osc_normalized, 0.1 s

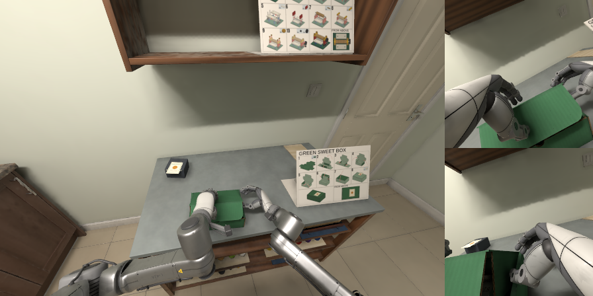R 572 -112 103, 33 77 -54, 94 -20 29, 42, tips 14 24 133, 25 82 135, 7 82 135, -11 83 131. L 496 19 157, 37 -18 -91, -93 -6 -37, 53, tips 13 -16 134, 25 -85 135, 7 -85 136, -11 -86 131. Base. Camera 137 -2 716, 81 -2 -59, -3 -100 0

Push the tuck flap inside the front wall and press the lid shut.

[0.002, 0.000, 0.001, 0.000, 0.000, 0.000, -0.07, 0.000, -0.008, -0.005, 0.000, 0.000, 0.000, 0.000, 0.000, 0.000, 0.000, 0.000, 0.000, 0.002, 0.003, -0.007, 0.002, -0.060, 0.003, 0.02, -0.001, -0.009, -0.001, 0.000, 0.011, 0.000, 0.000, 0.015, 0.000, 0.000, 0.016, 0.001, 0.000, 0.000, 0.000]
